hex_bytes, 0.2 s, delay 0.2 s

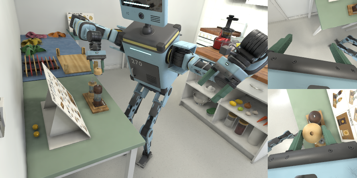R -172 455 997, 19 87 -45, -92 -1 -40, 52. L 302 289 561, -51 86 -3, -6 0 100, 110. Base. Camera 678, 5 49 87, 99 -11 0

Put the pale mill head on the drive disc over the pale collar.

6697C67EB8C28046AE9E8800800800800800800000800800800
